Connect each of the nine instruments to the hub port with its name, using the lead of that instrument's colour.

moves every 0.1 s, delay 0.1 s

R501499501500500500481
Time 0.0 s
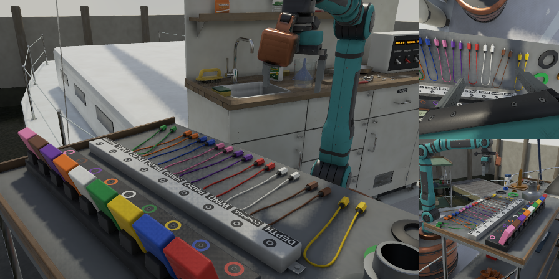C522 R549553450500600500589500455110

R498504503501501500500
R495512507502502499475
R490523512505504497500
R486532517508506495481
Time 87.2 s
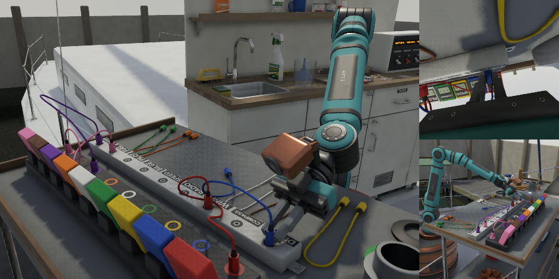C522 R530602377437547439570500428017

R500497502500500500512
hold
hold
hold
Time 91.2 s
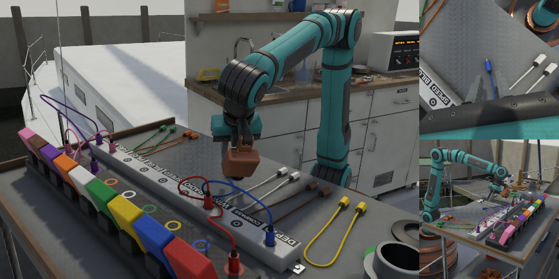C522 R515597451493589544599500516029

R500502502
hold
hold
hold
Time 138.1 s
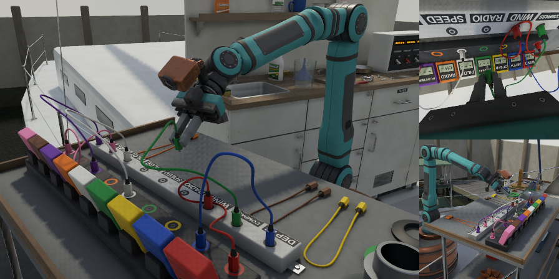C522 R483576421458554427587500450017

R471525461489500507500
R474534463493500504500
R479538468496500502500
R485537476
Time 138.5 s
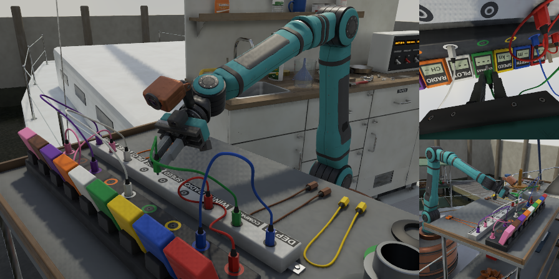C522 R474585408455542421587500450017

R491531483499500501500
R496523490
R499512495
hold
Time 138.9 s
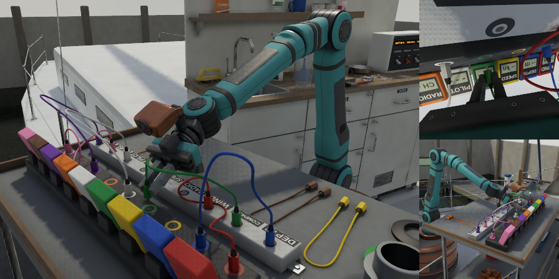C522 R470595403454541421587500450017

hold
hold
hold
hold
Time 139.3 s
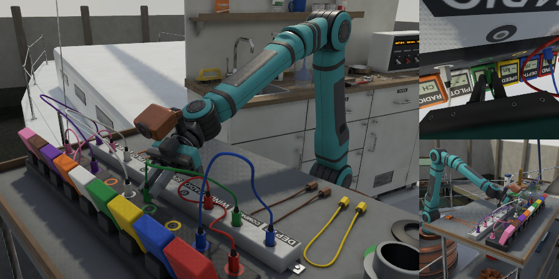C522 R470596402454541421587500450017

R501498500
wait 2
R502503500499500501500
R503507501
R503510501
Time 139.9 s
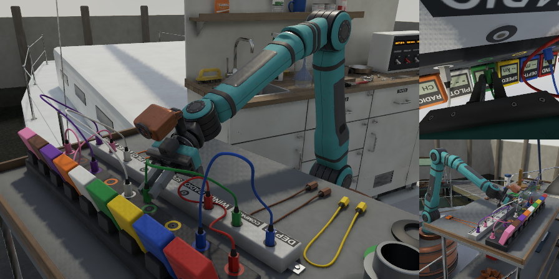C522 R470596402454540421587500450017

R502511501
R501511500
R500512499
R500513498499500500500
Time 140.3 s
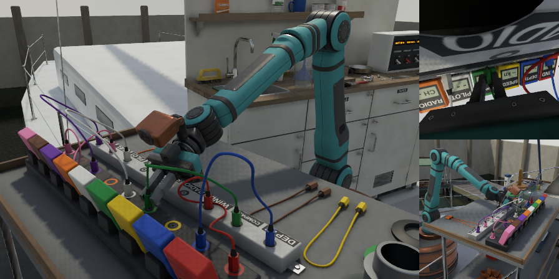C522 R470600403454540421587501450017

R500514498
R500514497
R500509498
R500504498
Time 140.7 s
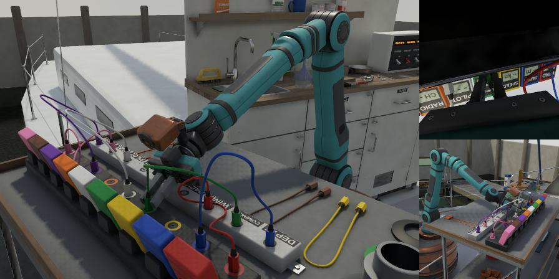C522 R470601403454538420587500450017

R501498499
R501497500
hold
hold
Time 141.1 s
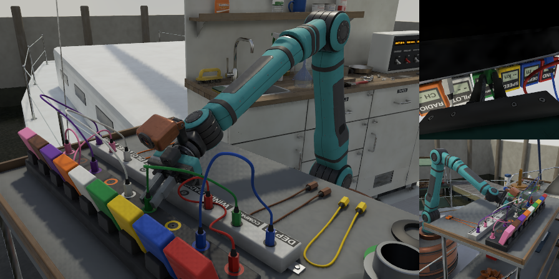C522 R470601403454539420587500450017

hold
hold
R501496499500500500512
hold
hold
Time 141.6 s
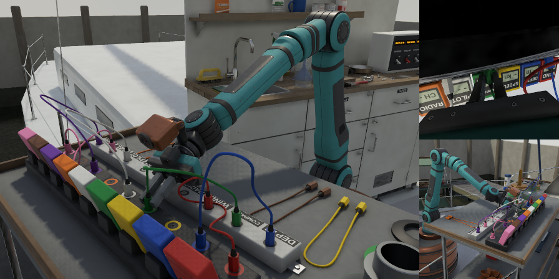C522 R470601402454540420587500450028

hold
R502498502
R506493508
R511486517
R517476528
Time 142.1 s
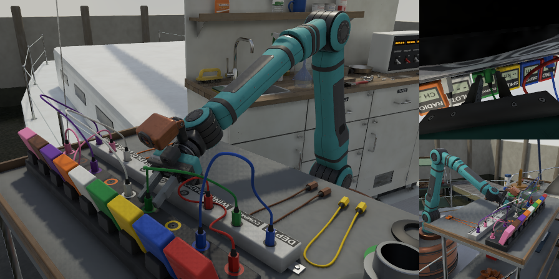C522 R471601403454540420587500450029

R522469537
R527464544
R529461549
R525468553504500498500
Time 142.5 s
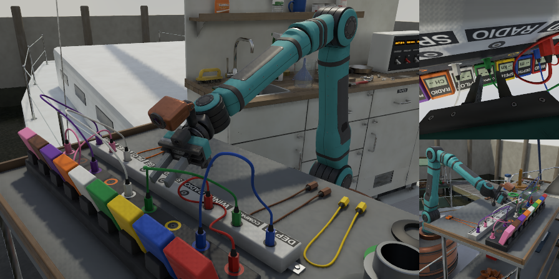C522 R476592413454539420587500450029

R518478556508500496500
R511491553513501492500
R505498549516502490500
R503501547519502489500
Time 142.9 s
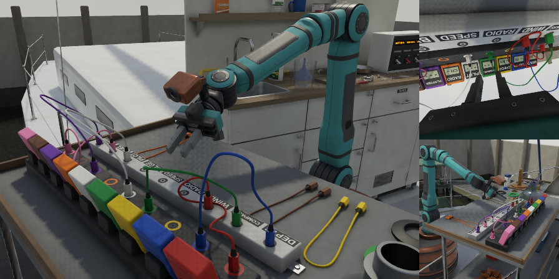C522 R483584430456546423587500450029

R501504548521502488500
R501504550522502487500
R501504551523503487500
R501505551523503487500
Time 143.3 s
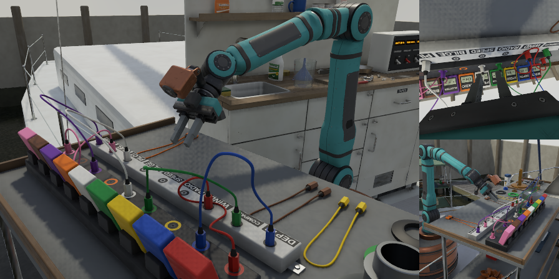C522 R484585445462566436586500449029

R501505551522503487500
R501505550522502486500
R501505550522502486500
R501505550522502485500
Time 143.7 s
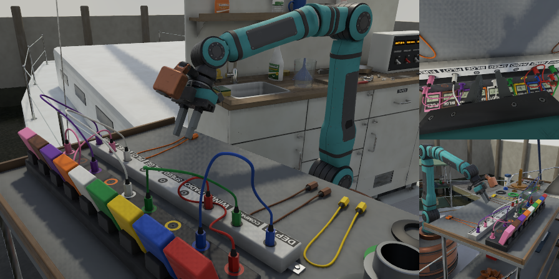C522 R484587462471585455584500446029

R502506550522502486500
R502506549522502485500
R502507548522502485500
R502506548521501485500
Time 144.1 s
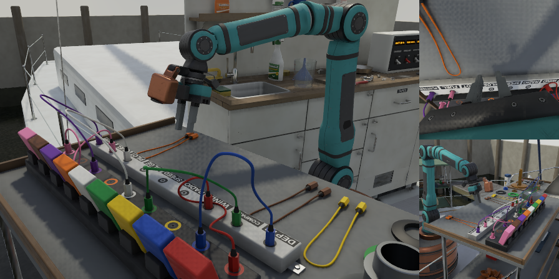C522 R484589478485596478583500444029

R502507549521501485500
R502507549521501485500
R502508548521502485500
R502509547521502485500
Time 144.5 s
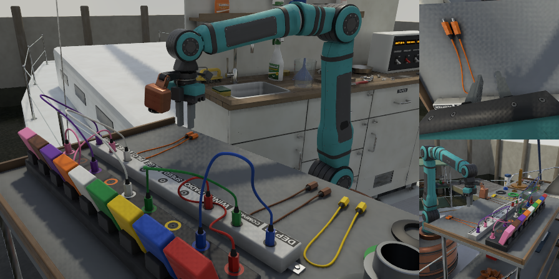C522 R484592494501600501582500442029

R502510546521501485500
R502510543519501485500
R502510539517501486500
R502511533513501489500
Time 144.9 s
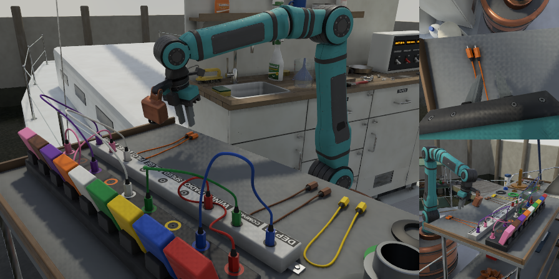C522 R484595509517596524580500440029

R503512526510500493500
R503511518506500496500
R502506510
hold
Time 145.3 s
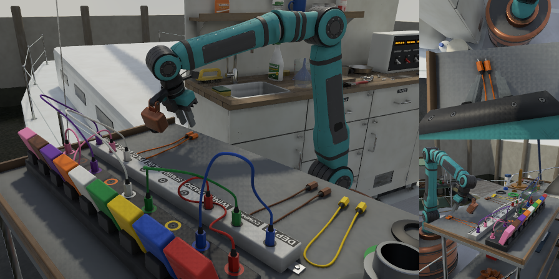C522 R484599519527590536580500440029

hold
hold
R497503495500500499486
R494507490
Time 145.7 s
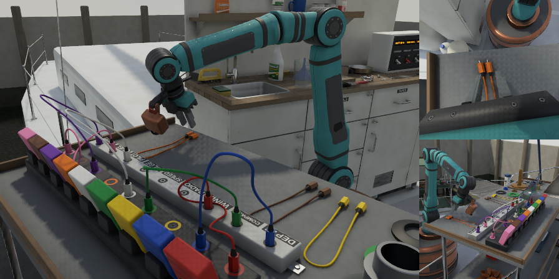C522 R484600520527589536580500440029

R493515490501499499500
R496521494
R502524502
R506524507500500500500
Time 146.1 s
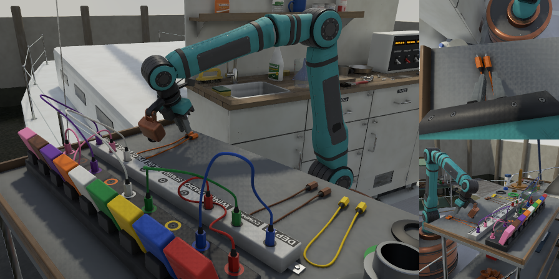C522 R482605517528588538580500440015

R507520508
R506513506
R504507503
R502502502500500500526
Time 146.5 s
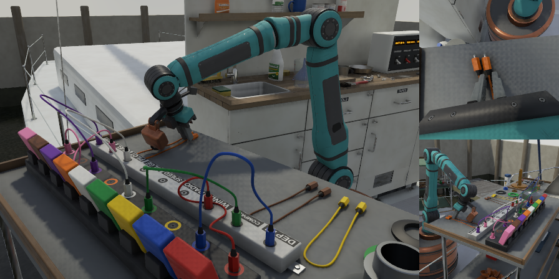C522 R483611519528588538580500440015

R498500504
R495499506
R494499506
R497499503500500500488
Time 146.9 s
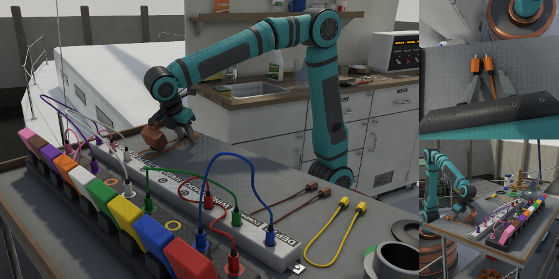C522 R483612520529588538580500440040

R503499499
R508499495
R508498495
hold
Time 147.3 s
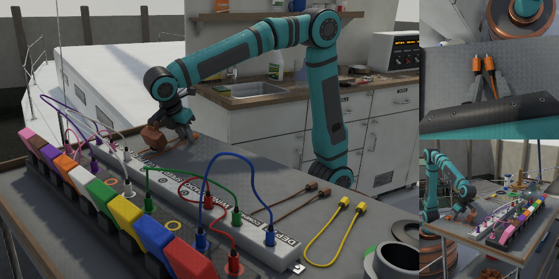C522 R483612520529588538580500440028

hold
hold
R499491497499500501487
R496483493498500502500
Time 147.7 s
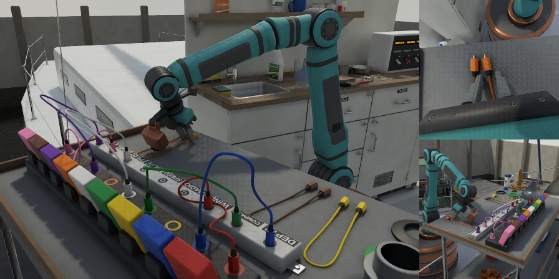C522 R484612519529588538580500440027

R494481491497500503500
R495485492496500503500
R499499498
R503510503
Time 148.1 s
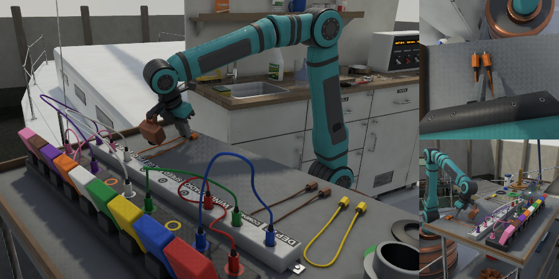C522 R482607516526590535580500440015

R506515505
R505512505
R504507503
hold
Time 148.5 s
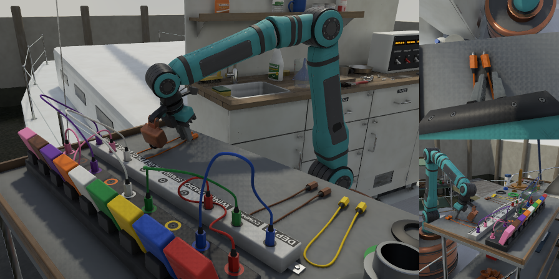C522 R483611518526590534580500440015

hold
hold
R501499501500500501485
hold
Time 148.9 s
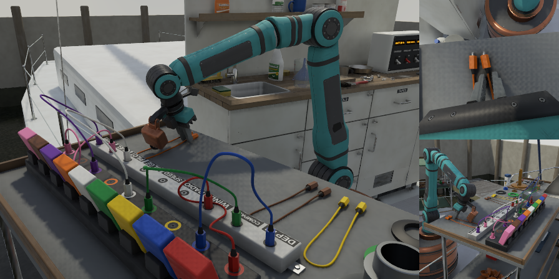C522 R483612518526590534580500440014

hold
hold
hold
hold
